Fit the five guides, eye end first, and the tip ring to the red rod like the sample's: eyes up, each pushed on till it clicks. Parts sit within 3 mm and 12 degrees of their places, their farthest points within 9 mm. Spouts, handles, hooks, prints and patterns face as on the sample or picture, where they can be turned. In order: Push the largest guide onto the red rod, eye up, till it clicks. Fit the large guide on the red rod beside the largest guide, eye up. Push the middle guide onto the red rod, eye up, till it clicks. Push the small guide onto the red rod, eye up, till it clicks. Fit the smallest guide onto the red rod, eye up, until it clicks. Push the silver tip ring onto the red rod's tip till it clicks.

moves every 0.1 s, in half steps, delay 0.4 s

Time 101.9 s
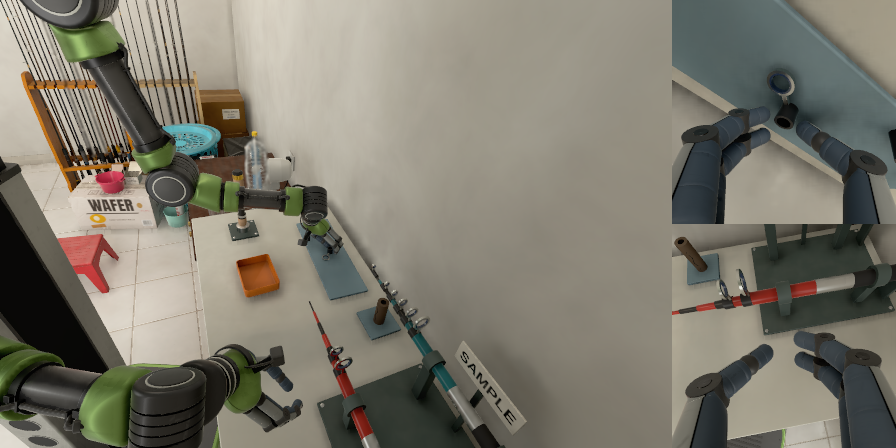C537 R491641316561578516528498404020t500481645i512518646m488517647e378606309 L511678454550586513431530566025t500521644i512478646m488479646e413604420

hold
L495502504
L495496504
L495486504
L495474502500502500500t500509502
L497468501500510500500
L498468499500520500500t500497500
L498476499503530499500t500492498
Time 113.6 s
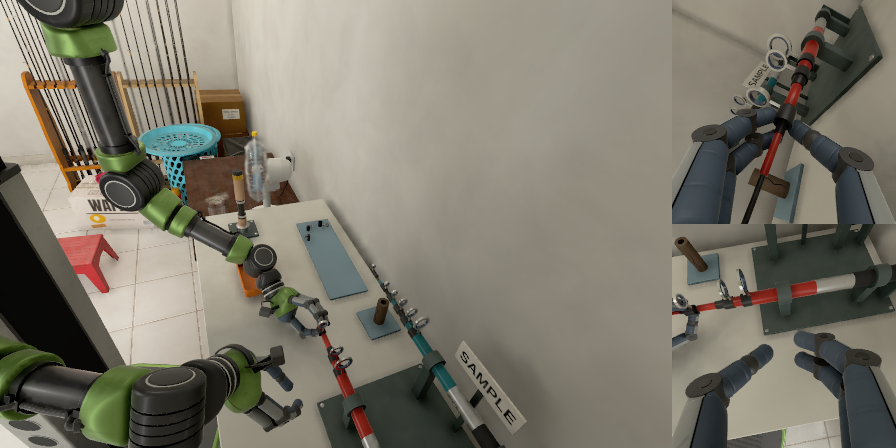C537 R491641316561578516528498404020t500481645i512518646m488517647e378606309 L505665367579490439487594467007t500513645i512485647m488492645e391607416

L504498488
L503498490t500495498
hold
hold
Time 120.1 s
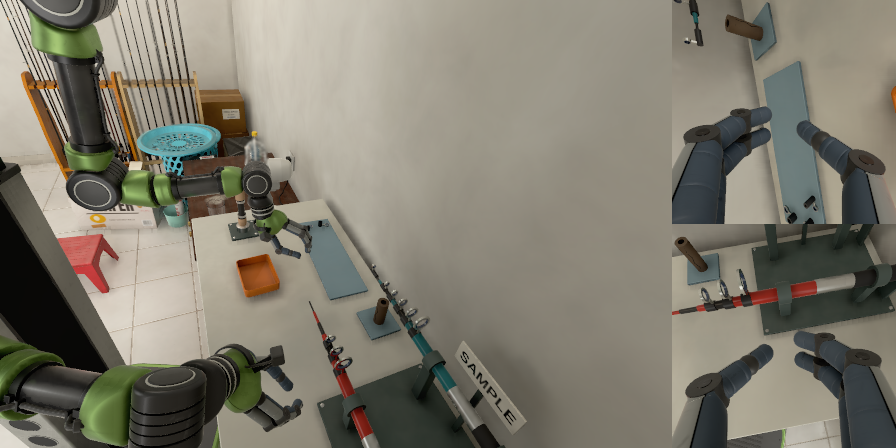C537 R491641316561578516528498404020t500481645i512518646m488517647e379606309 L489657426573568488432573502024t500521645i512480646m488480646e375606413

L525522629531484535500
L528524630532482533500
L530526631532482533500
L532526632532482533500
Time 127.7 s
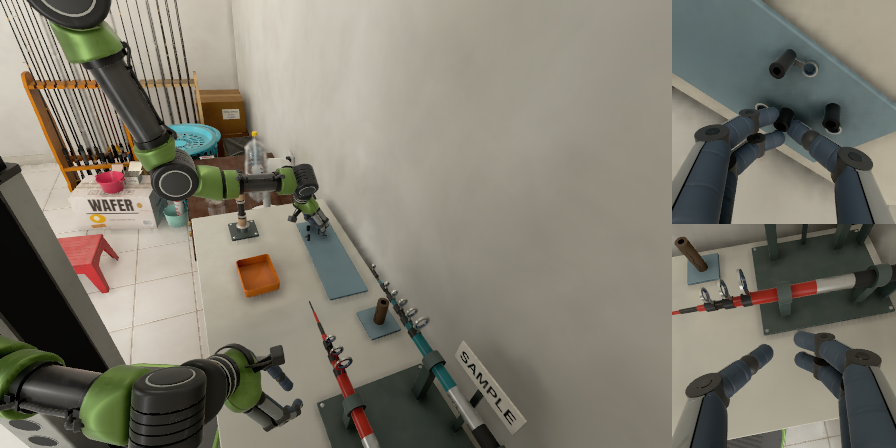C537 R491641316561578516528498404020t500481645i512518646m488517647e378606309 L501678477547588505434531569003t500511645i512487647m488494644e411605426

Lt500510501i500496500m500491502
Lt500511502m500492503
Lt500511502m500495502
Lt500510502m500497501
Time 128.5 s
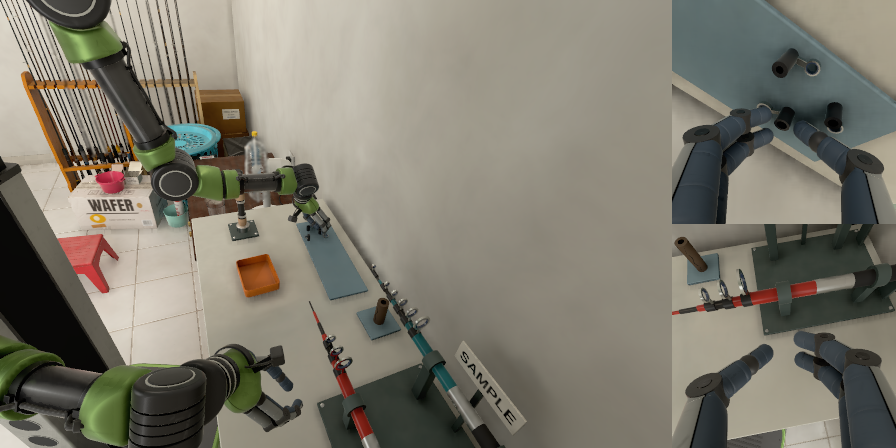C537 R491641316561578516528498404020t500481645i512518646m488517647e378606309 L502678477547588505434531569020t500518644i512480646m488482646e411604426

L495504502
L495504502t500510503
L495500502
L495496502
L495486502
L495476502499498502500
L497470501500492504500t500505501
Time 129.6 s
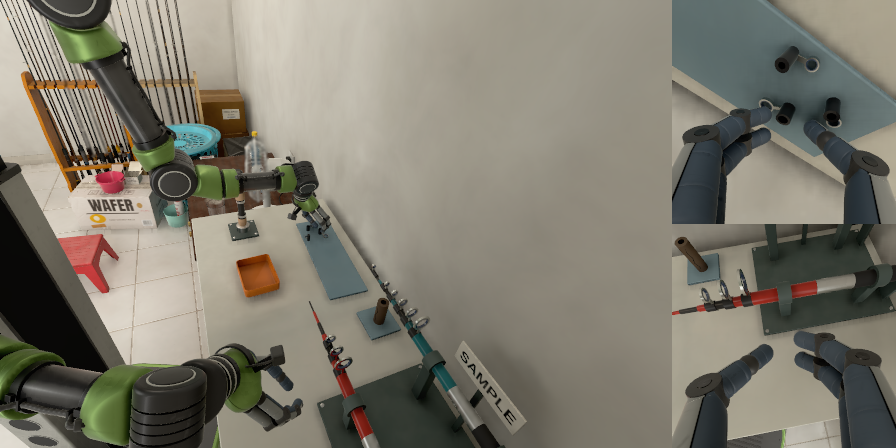C537 R491641316561578516528498404020t500481645i512518646m488517647e378606309 L501675477547588505434531568032t500529647i512480646m488480646e410605426

L504494497502464517500
L504494497501470514500
L501496498501478512500
L498496499501486507500
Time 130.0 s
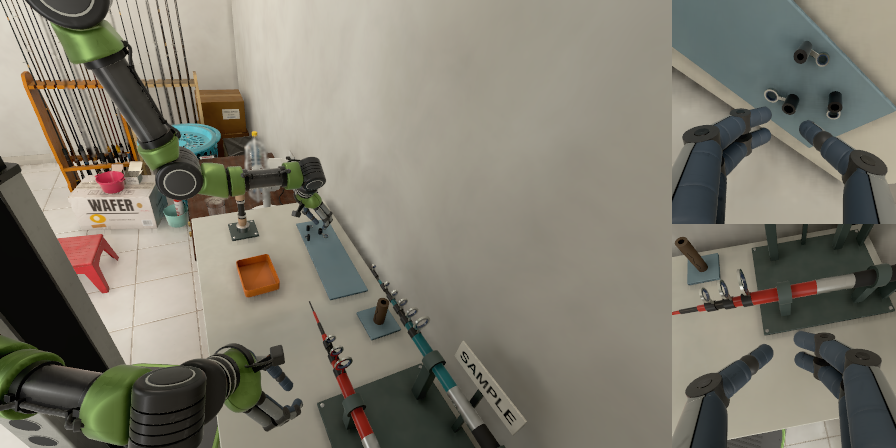C537 R491641316561578516528498404020t500481645i512518646m488517647e378606309 L502672477540591512423526558026t500523646i512480646m488480646e414604426

hold
hold
L498500499
hold
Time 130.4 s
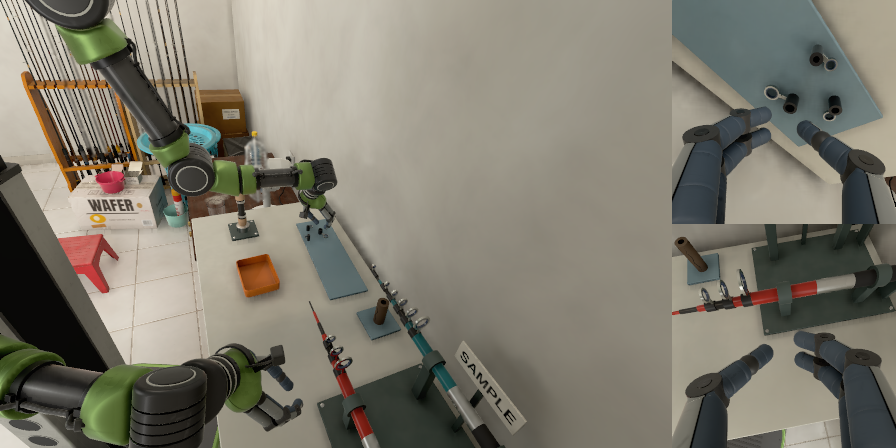C537 R491641316561578516528498404020t500481645i512518646m488517647e378606309 L502672477530594518413519545024t500521645i512480646m488480646e421602428

hold
L498502499
L498506499
L498514499
L498520499498498499500
L498524499
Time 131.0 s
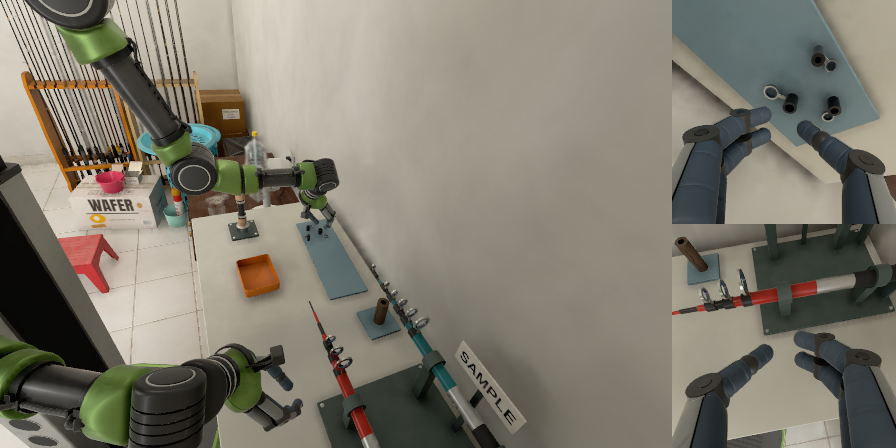C537 R491641316561578516528498404020t500481645i512518646m488517647e378606309 L502672477529594519412519543024t500521645i512480646m488480646e422601428

L496526498t500496500i500503500m500504500
L496522498500498500500t500495500i500504500
L496516498t500495500m500505500
Lt500495500i500504500m500505500
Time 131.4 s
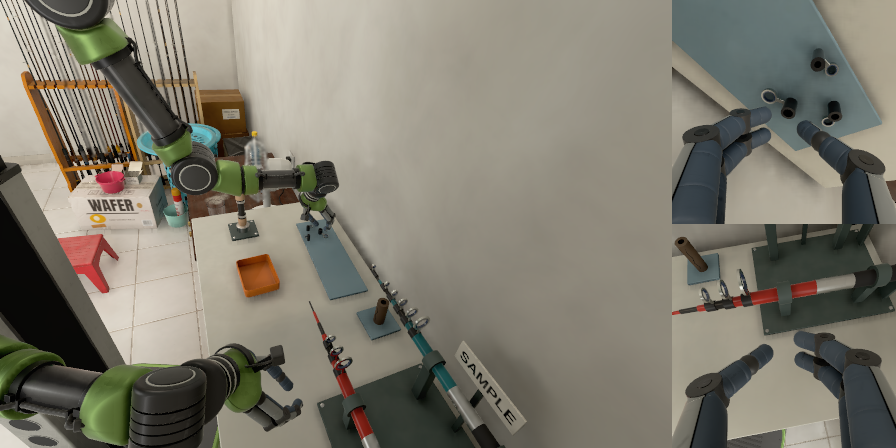C537 R491641316561578516528498404020t500481645i512518646m488517647e378606309 L502674477529594519412519543024t500521645i512480646m488480646e422601428

Lt500495500i500504500m500505500
Lt500495500m500505500
Lt500499500i500504500
Lt500498499i500501500m500501500
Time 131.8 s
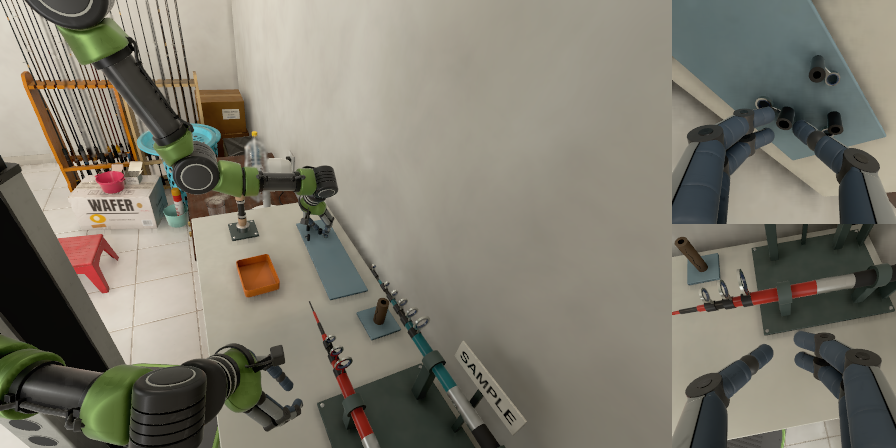C537 R491641316561578516528498404020t500481645i512518646m488517647e378606309 L502678477529594519411519542016t500517645i512483646m488484646e423601429

Lt500495498i500504499m500503499
Lt500490495i500507497m500505497
Lt500490496i500508497m500506497
Lt500491496i500509497m500505498
Lt500492497
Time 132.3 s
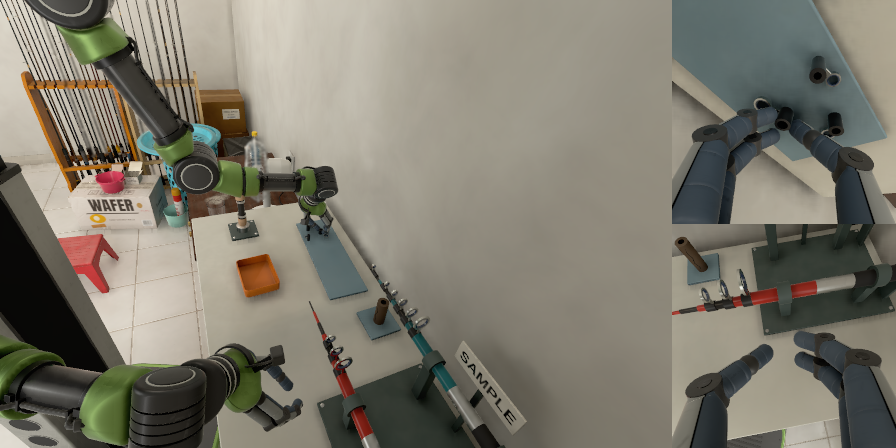C537 R491641316561578516528498404020t500481645i512518646m488517647e378606309 L502678477529594519411519542009t500513646i512485647m488489646e423601429

Li500510497
hold
Lt500493498
hold
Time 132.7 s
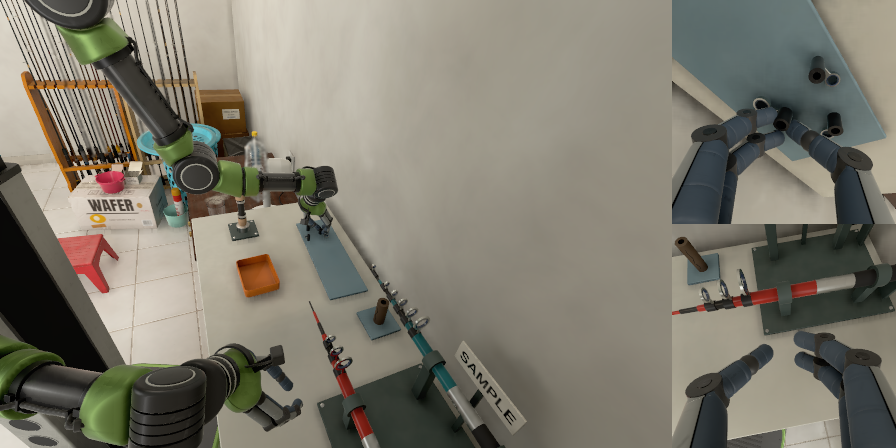C537 R491641316561578516528498404020t500481645i512518646m488517647e378606309 L502678477529594519411519542003t500510644i512485646m488495644e423601429

L500494500
L500486500
L498474495496500498500i500511496m500501500
L497462485491500495500
L495460468482502491500t500495498m500500501
L490468450472504485500t500498499i500509497m500497501
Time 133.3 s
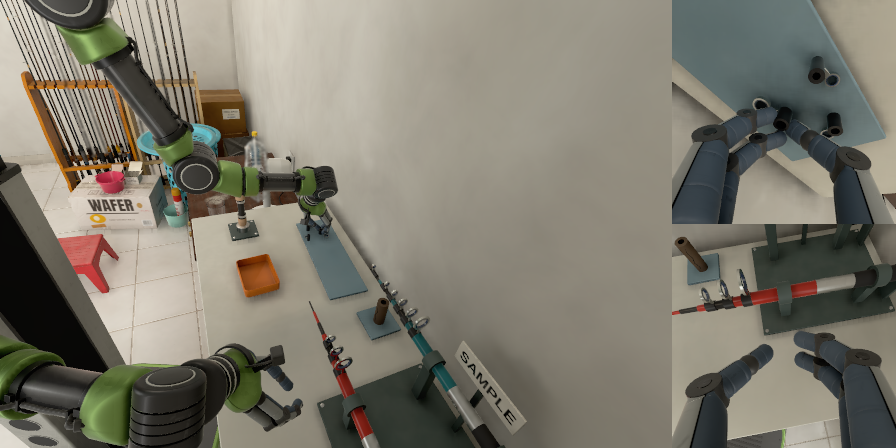C537 R491641316561578516528498404020t500481645i512518646m488517647e378606309 L502678477529594519411519542002t500510645i512485646m488496644e423601429

L488478433465504481500t500499500i500508498m500496502
L487486423460504477500m500497501
L487490418456504477500i500507498
L485492417454504476500
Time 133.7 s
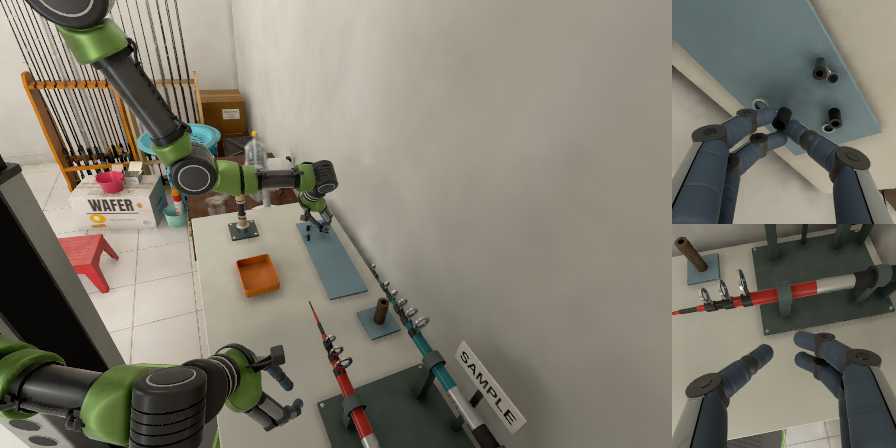C537 R491641316561578516528498404020t500481645i512518646m488517647e378606309 L502673475531594515412522541001t500509645i512485647m488497644e421601428

L487492418454504476500
L488492416454504476500
L488494416456504477500t500496499
L487494418454504476500t500495498i500507497m500501500
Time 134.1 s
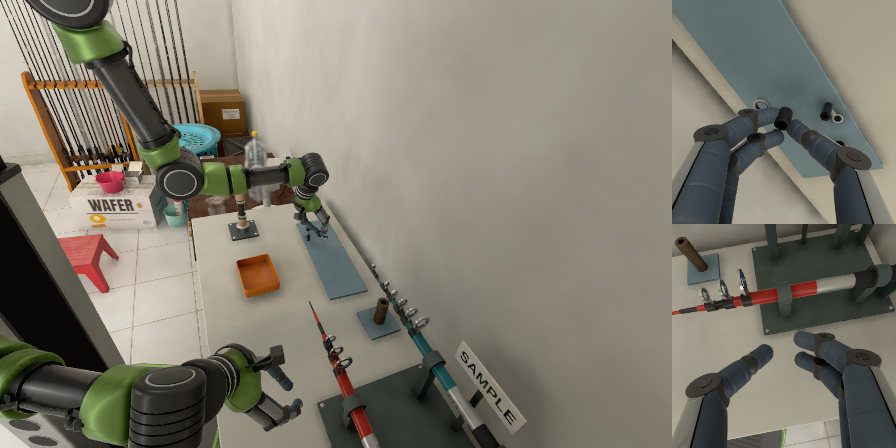C537 R491641316561578516528498404020t500481645i512518646m488517647e378606309 L500671463541591495416540537005t500511646i512486647m488493645e413604426

L487494418455504474500t500496498i500506497m500500499
L487494418454506476500t500497499i500506498m500499500
L488496416456504477500
L488496416456506477500m500499501
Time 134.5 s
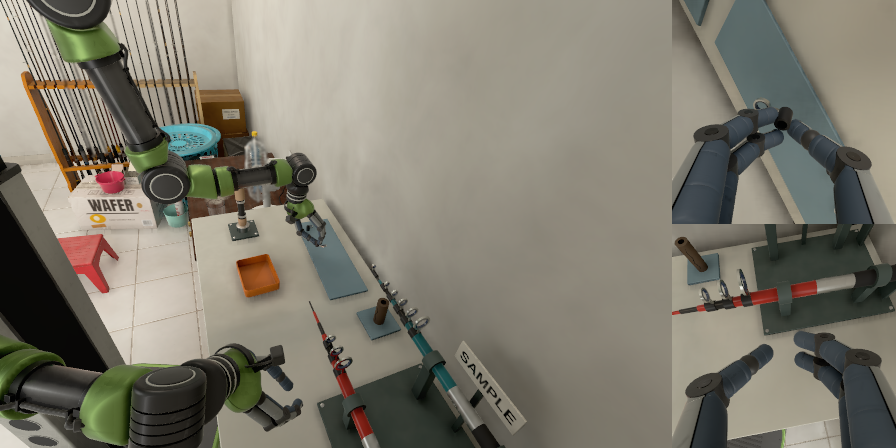C537 R491641316561578516528498404020t500481645i512518646m488517647e378606309 L499669449552581472423558526005t500511646i512486647m488493645e406606423

L488496416454504476500t500496498m500501500
L488496416454504476500t500495498i500507497
L488496416454504476500t500494497i500508497m500503499
L488496416456504477500t500495498m500501499
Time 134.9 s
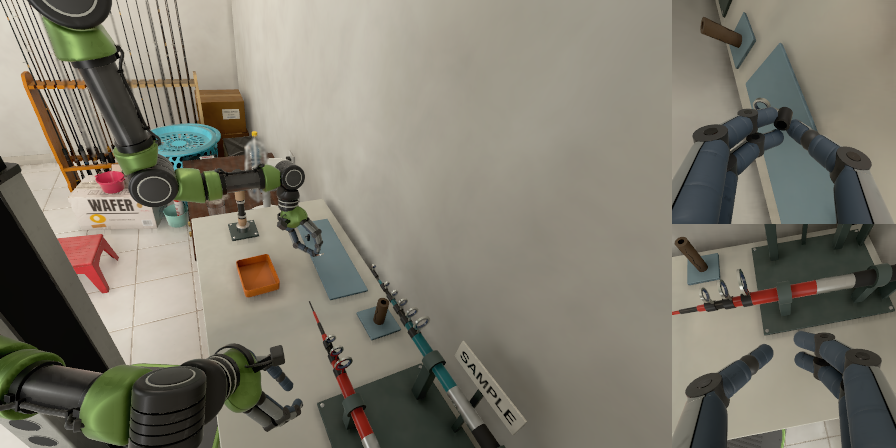C537 R491641316561578516528498404020t500481645i512518646m488517647e378606309 L497668436561564453432573512005t500511646i512486647m488493645e400607421

L488496416457504475500t500497499i500506497m500499500
L488496416455504474500t500497499i500507497m500499500
L489498415456504477500t500495499i500508497m500501500
L490496416456504477500t500494498i500509497
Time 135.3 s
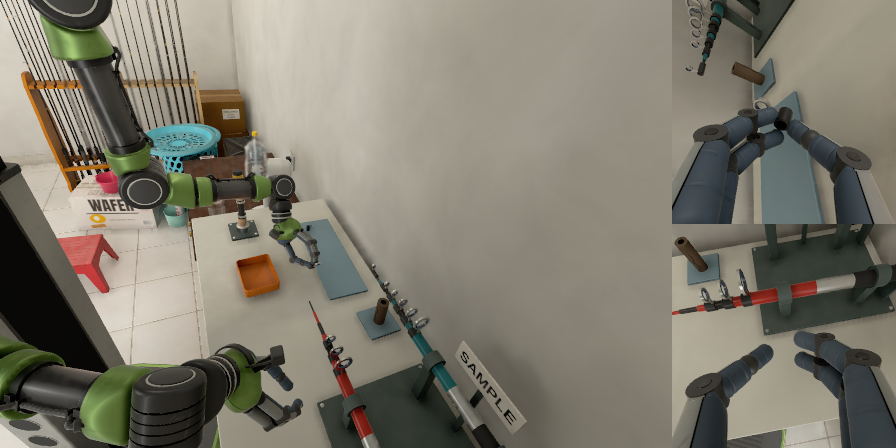C537 R491641316561578516528498404020t500481645i512518646m488517647e378606309 L496668422566542438442581494004t500511645i512486647m488494645e395607419

L495498420463504480500t500493497i500510496m500503499
L500498428470504484500t500492497i500511496
L504498441481502490500m500502499
L506498455t500496498i500509496m500499500
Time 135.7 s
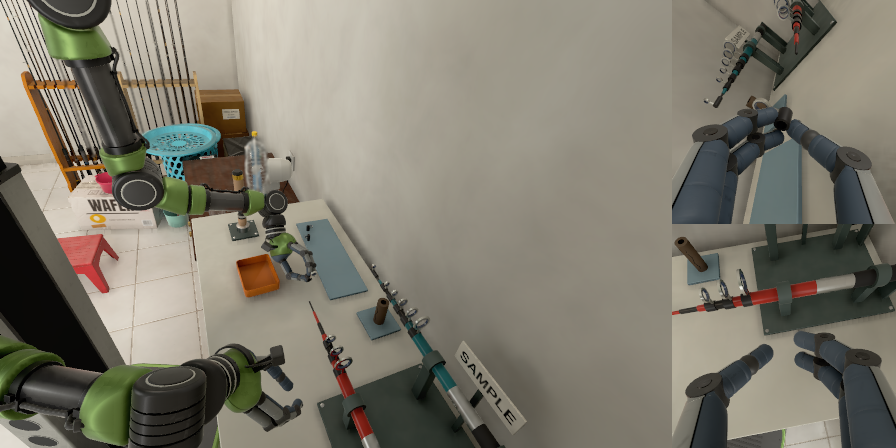C537 R491641316561578516528498404020t500481645i512518646m488517647e378606309 L494667408569517429453584474004t500511645i512486646m488494645e393607417

L504498471t500499499i500507497m500497501
hold
Li500507498
Lt500496499i500506498
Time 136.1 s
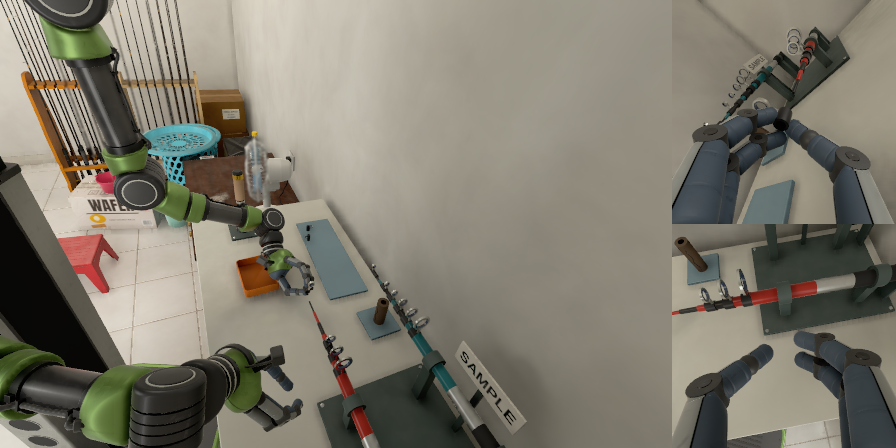C537 R491641316561578516528498404020t500481645i512518646m488517647e378606309 L494666396568497427460583460002t500510645i512486646m488496644e395607418

hold
hold
L499498497502500501500
L500496491506502501500
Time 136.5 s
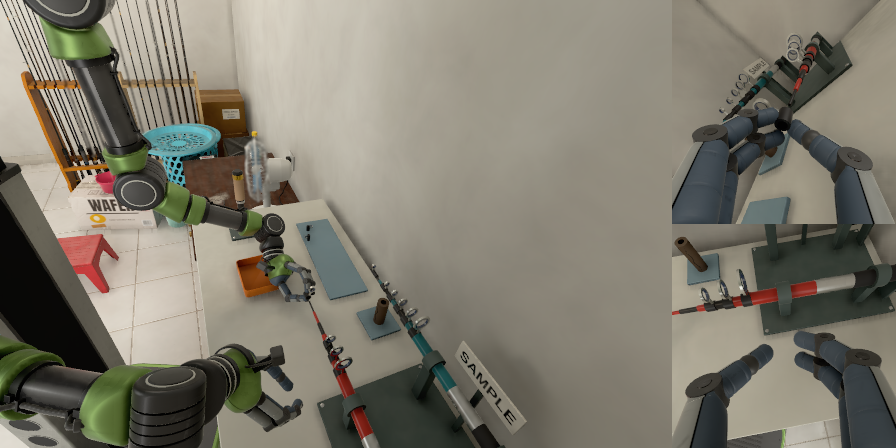C537 R491641316561578516528498404020t500481645i512518646m488517647e378606309 L495666392568495427461582458004t500512645i512486646m488494645e395607418

L504496480510502498500
L510496469514502494500
L515496454518500483500
L522496441519500472500
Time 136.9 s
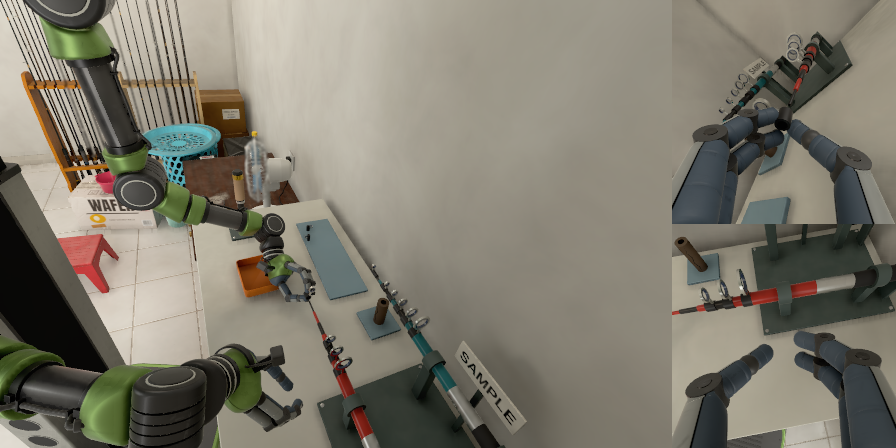C537 R491641316561578516528498404020t500481645i512518646m488517647e378606309 L495666392568496427461582459004t500511646i512486646m488494645e395607418

L526498434519500465500
L526500434518500462500
L522500446515500467500t500495498
L514500460511500474500t500494498i500507498m500501500
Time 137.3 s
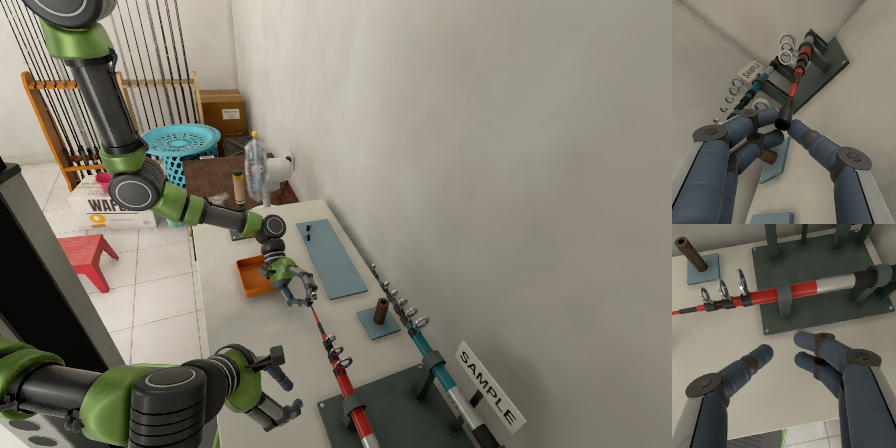C537 R491641316561578516528498404020t500481645i512518646m488517647e378606309 L497665387567498426464587466004t500511646i512486646m488494645e393607417

L508498477
Li500508497
Li500509497m500501500
hold
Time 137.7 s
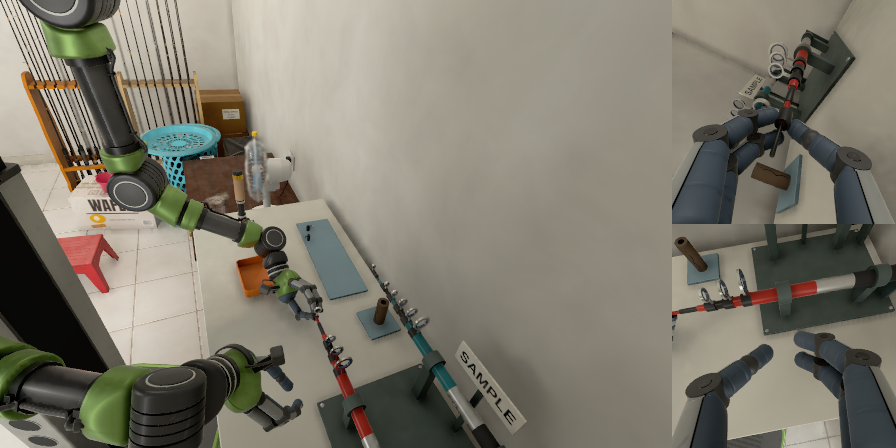C537 R491641316561578516528498404020t500481645i512518646m488517647e378606309 L501665377566492425482595474004t500511645i512486646m488494645e394607417

hold
L500500500498500499500
L500500500496498498500t500496499i500508497
L500500500494498499500t500497499m500499500
L499500497
L501500494i500507498
